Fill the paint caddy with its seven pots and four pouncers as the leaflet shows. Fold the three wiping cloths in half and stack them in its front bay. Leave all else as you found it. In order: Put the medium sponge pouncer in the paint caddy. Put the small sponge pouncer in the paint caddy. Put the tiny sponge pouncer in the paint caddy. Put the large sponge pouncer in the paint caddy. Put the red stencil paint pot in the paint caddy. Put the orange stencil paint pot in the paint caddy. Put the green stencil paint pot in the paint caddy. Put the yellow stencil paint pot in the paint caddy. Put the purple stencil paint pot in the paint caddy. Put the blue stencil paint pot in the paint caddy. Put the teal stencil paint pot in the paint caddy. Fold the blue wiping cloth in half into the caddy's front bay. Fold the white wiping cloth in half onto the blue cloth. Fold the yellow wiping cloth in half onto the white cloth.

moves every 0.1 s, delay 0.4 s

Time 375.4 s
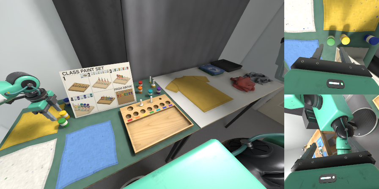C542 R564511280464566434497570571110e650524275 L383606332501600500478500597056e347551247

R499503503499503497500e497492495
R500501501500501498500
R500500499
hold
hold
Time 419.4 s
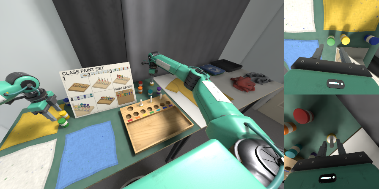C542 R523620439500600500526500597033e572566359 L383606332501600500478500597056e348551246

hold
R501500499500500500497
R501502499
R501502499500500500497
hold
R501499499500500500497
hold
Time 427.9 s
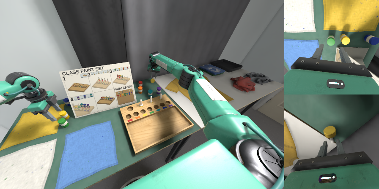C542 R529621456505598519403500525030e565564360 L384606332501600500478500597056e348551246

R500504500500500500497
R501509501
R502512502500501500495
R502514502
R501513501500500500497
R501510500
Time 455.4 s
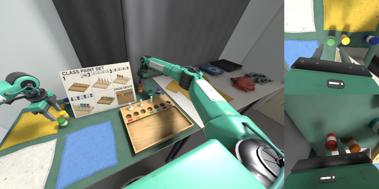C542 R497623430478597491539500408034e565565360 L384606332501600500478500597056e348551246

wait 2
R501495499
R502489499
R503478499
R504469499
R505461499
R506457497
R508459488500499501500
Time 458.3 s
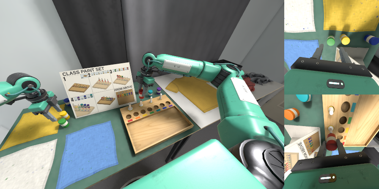C542 R497597363481597487559501419033e597554352 L383606332501600500478500597056e348550246

R480526475500498500500
R487530484
R493530492
R497522497
R499514498
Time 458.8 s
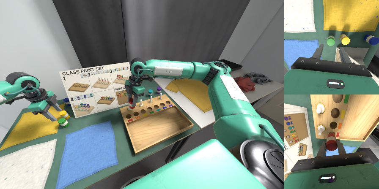C542 R483602346482597485565500424033e585556356 L383606332501600500478500597056e348550246

hold
R500501499
hold
hold
hold
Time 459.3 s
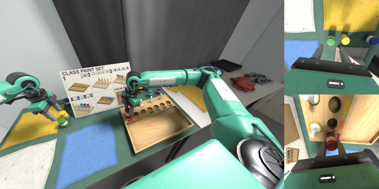C542 R480614342482597484566500424033e583562357 L383606332501600500478500597056e348550246

hold
R500500500
R499501501
R499502500
R500502500
R500503499
R501504499
R501505499
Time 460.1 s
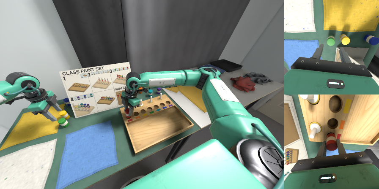C542 R479615343482597484566500424033e582562357 L383606332501600500478500597056e348550246

R501506500
R500506499
R500506499
R501504499
R501503500
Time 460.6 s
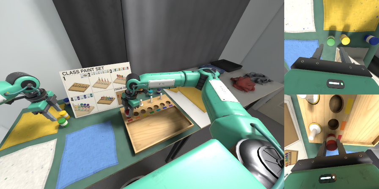C542 R479618343482597485566500424033e582564357 L383606332501600500478500597056e348550246

hold
hold
hold
R501500499500500500513
hold
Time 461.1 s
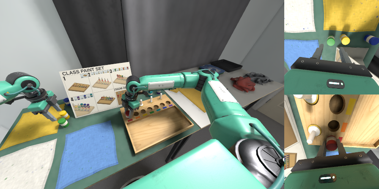C542 R479620343482597484566500424033e582565357 L383606332501600500478500597056e348550246

hold
hold
hold
hold
R501495500
R501489500
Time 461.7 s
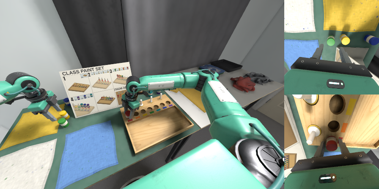C542 R479621343482597484566500424046e582565357 L383606332501600500478500597056e348550246

R502480500
R504472500
R507464503e505481499 Le501500502
R511461508
R518468517500502501500
R524478526500505501503
R529489531499506501500
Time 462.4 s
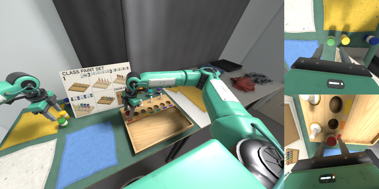C542 R480611344482597485565500424046e584559357 L383606332501600500478500597056e348550246

R530494533499506501505
R530497534499506501500
R530497533500506500500
R530497533500506500500
R529497534500506501500e517498491
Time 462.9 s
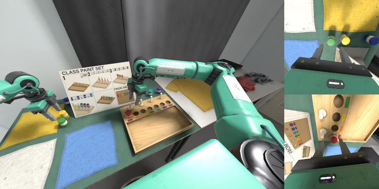C542 R491598356479597485560501420051e596555352 L383605332501600500478500597056e348549246

R524498536500506501500 Le500503501
R517499539500506500503
R505502541500505500500
R494503542500504500500
R487504541500504500500
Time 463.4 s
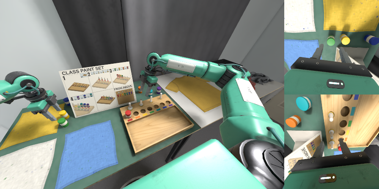C542 R506598374476596486551500414051e606556347 L383606332501600500478500597056e348550246

R483505541501504500500
R482508540501505500500
R483511536501505500500
R486517527
R489522516
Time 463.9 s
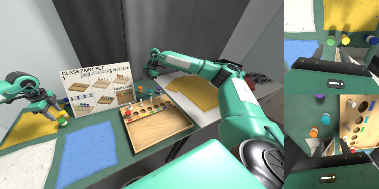C542 R506599396475596487544500410054e596556352 L383605332501600500478500597056e348550246

R493519506
R496512501
R499505499e495499502
hold
hold
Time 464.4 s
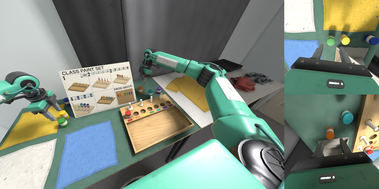C542 R499608410474596489540500408054e585560356 L384605332501600500478500597056e348550246

hold
hold
R500500498
R499503498
R498507497500501500500
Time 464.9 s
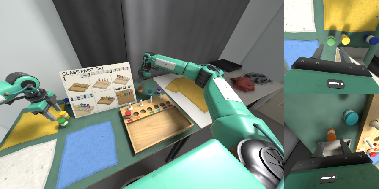C542 R498611410474596489539500408054e585560356 L383606332501600500478500597056e348550246

R497511497500501499497
R497516497
R498519498
R500518499500500501497
R501514499
R501510499500500500497
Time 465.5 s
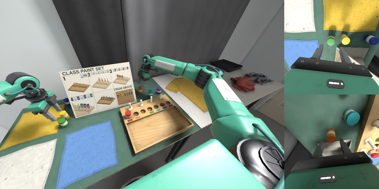C542 R497615410475596490539500408051e584562357 L383606332501600500478500597056e348550246

R500505499
hold
hold
R501499499
hold
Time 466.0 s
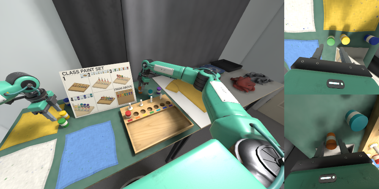C542 R497623409475596489539500408045e584565356 L383606332501600500478500597056e348550246

R501499499500500500497
R500499499500500500496
hold
R500499499500500500497
hold
R501499499500500500497
hold
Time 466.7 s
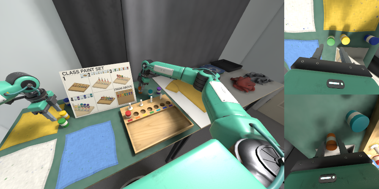C542 R497623409475596489539500408041e584565356 L383606332501600500478500597056e348550246

R500499499500500500497
hold
hold
hold
hold
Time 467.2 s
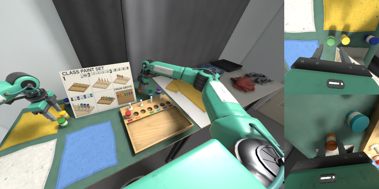C542 R497623410475596489539500408034e583565356 L383606332501600500478500597056e348550246

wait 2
R501495499
R502489499
R503479500
R504470501
R506461500
R508457498
R511459490500499500500
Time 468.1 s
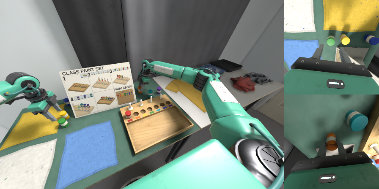C542 R497621409475596489539500408034e584564356 L383606332501600500478500597056e348550246

R514464481500498500500
R517477470500497500500
R518488462500496500500
R517496457500495500500
R513498455500495500500
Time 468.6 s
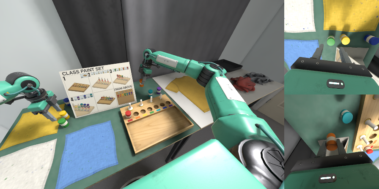C542 R501601408475596489539500408034e589556355 L384606332501600500478500597056e348550246

R506500454500496500500
R498500454499496500500
R489501455499496500500e503497498
R482501457499497501500
R479501458500497500500
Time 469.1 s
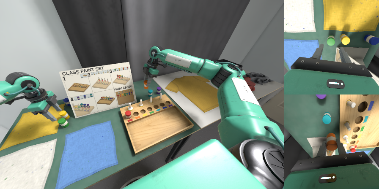C542 R509596388476596488546501411034e604556348 L383606332501600500478500597056e347550246

R479501458500497500500
R479502459500497500500
R479506460499497500500
R481516466499497500500
R484526473
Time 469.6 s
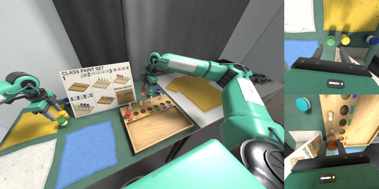C542 R501597365476596487551501414034e604554349 L383606332501600500478500597056e348550246

R490531484
R494530492
R497523497
R499513499
R500506499
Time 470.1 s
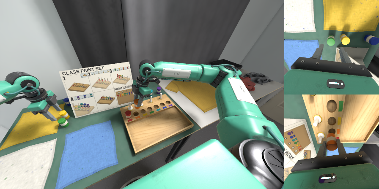C542 R492605349477596485555500416034e597559352 L383606332501600500478500597056e348550246

hold
hold
hold
hold
R502499500
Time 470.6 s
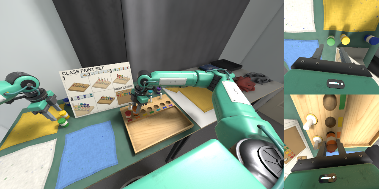C542 R490614347477596485555500416034e596562352 L383606332501600500478500597056e348550246

R502500501
R502501501
R501502500
R501503499
R501504499
R501505499
R500506499
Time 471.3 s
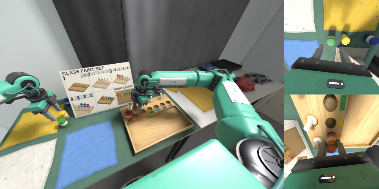C542 R491615348477596485555500416034e597562352 L383606332501600500478500597056e348550246

R500506499
R500505499
R500504499
R500503499
hold
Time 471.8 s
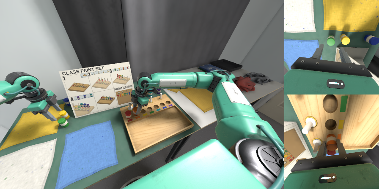C542 R491618348477596485555500416034e597564352 L383606332501600500478500597056e348550246

hold
hold
R501499499500500500513
hold
hold
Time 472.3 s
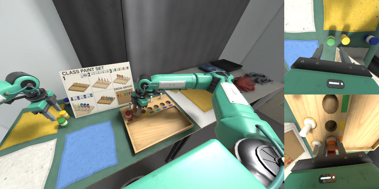C542 R491620348477596485555500416034e597565352 L383606332501600500478500597056e348550246

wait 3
R501494500
R502487500
R503476500e503487500
R504467501
R509462506
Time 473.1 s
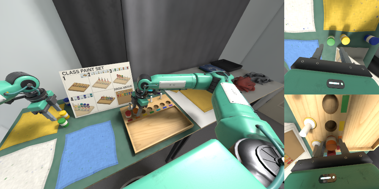C542 R491619348477596485555500416047e597564352 L383606332501600500478500597056e348550246

R515463512501500500503
R524473520502502498500
R531485526502503496500
R534493530502503495500
R534496531503503495500
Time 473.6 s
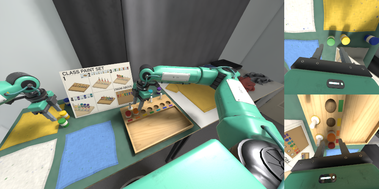C542 R495603351477596486554501416050e600557351 L383606332501600500478500597056e348550246

R534497531503503495500
R533498530503503496503e514495491
R534498531503504496500
R533498532503504495500
R529499535503503495500
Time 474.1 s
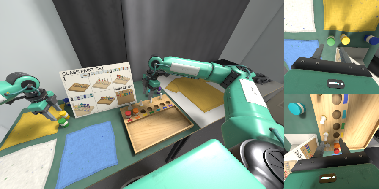C542 R511599366484598491550500413050e609555345 L383606332501600500478500597056e348550246

R525500537502503495500
R521502540502503495500
R518504541503503496500
R516506541503504495500
R514509540503504495500
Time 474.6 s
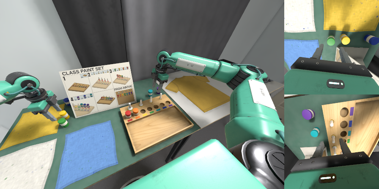C542 R527598384491600496545500411053e614553343 L383606332501600500478500597056e347550246

R510518532503503496500
R507525521
R504523510
R501515503
R499507499
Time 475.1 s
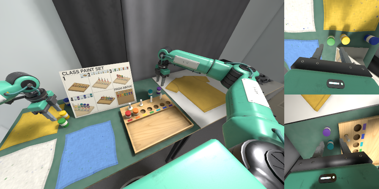C542 R535604405499600500539500408053e608555346 L383606332501600500478500597056e348550246

hold
R500499499500500500500
hold
hold
L500502498
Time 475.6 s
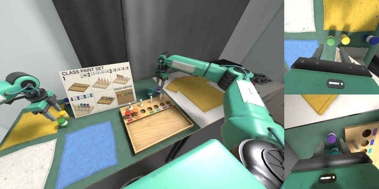C542 R536611408499600500539500408053e608557346 L383606332501600500478500597056e348550246

L500506498
L500512497
L500517497500500501497
L499521496
L500522497500500500497
L500522498
